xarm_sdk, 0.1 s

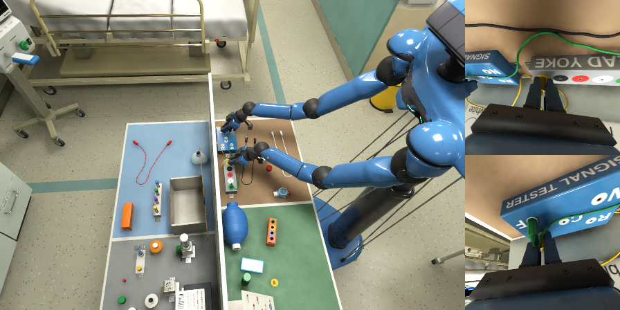R 732 -256 57, 58 6 -82, -9 100 2, 13. L 653 -50 57, 64 -6 -77, 9 100 0, 13. Base. Camera 563 759 1338, 6 -55 -83, -98 -17 4
right.set_servo_cartesian([732.2, -255.6, 57.1, 178.8, 35.4, -175.8])
right.set_gripper_position(115)
left.set_servo_cartesian([653.4, -50.4, 57.3, -179.6, 39.9, 175.1])
left.set_gripper_position(115)
base.move(0.0, 0.0, 0.0)

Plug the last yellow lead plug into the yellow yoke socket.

right.set_servo_cartesian([726.4, -256.4, 45.8, 178.7, 34.4, -175.8])
right.set_gripper_position(0)
left.set_servo_cartesian([653.8, -50.0, 57.7, -179.9, 40.1, 175.0])
left.set_gripper_position(0)
